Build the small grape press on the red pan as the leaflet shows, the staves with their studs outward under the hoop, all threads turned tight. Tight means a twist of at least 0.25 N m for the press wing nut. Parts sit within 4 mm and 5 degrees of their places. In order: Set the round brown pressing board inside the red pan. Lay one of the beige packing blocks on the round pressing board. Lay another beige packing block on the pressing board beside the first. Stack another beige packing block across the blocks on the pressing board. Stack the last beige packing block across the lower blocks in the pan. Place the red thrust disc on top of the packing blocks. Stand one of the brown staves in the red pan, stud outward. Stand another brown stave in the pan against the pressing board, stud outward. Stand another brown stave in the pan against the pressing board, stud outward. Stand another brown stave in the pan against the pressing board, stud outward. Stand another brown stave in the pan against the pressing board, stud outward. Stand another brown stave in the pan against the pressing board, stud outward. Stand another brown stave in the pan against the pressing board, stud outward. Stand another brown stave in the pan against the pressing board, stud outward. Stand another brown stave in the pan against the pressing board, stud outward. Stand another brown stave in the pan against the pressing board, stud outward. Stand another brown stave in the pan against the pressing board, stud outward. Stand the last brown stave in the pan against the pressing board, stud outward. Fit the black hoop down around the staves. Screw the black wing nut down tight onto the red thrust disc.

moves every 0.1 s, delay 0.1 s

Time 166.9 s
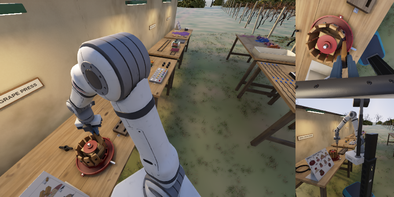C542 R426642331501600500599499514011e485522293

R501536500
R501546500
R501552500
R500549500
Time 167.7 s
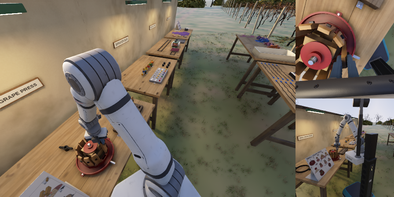C542 R427671331501600500599499514011e468533304

R500516500500501499500
R500515500
R500509500500500500500
hold
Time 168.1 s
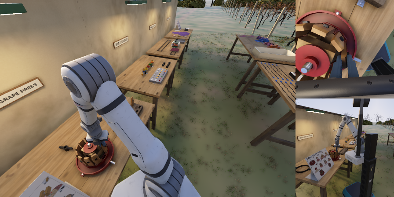C542 R427678331501600500599499513011e463537307

hold
hold
R500503500500500500510
R500503500500500500508
hold
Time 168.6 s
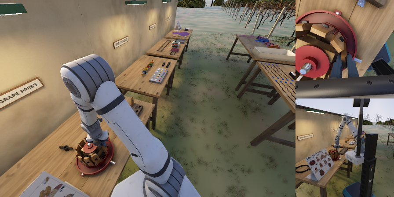C542 R427678331501600500599499514011e463537307

R500500500
hold
hold
hold
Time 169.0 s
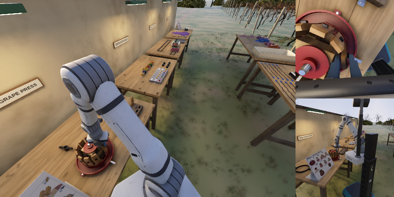C542 R427679331501600500599499514019e463537307

hold
hold
hold
hold
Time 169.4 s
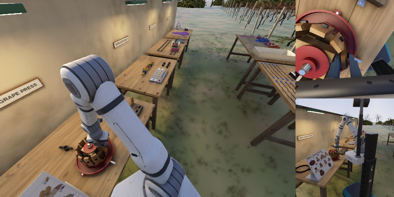C542 R427679331501600500599499514019e463537307

hold
R500491500
R501481502
R503471508500501500500
R506469517500502500505
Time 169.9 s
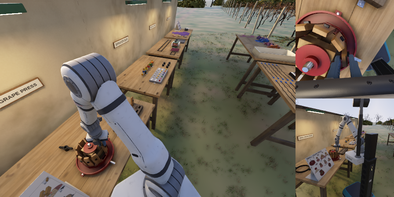C542 R427675331501600500599499514019e465535306

R510478534500504500500
R515489549500506500500
R518497559500508500500
R519498562500509500500
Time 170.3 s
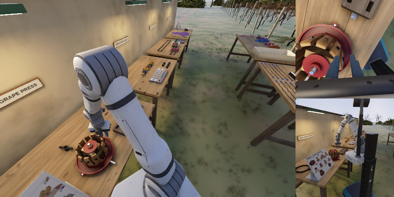C542 R431666344501600500600499509024e473532309

R519499563500508500500
R519499563501508500500
R519499563501508500500
R519499562501508500500
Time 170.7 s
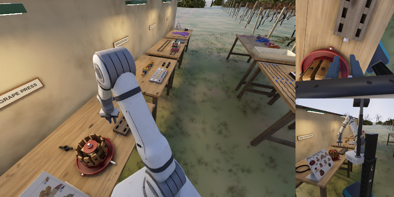C542 R438665369500600499600500497024e477536321

R519499563500508500500
R519499563500508500500
R519499563501508500500
R519498562501508500500
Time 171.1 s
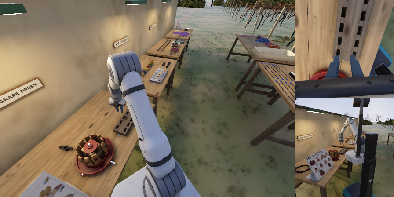C542 R446665395500600499599500485024e480544335

R519498562501508500500
R519499563501508500500
R519499563501508500500
R518500560500508500500
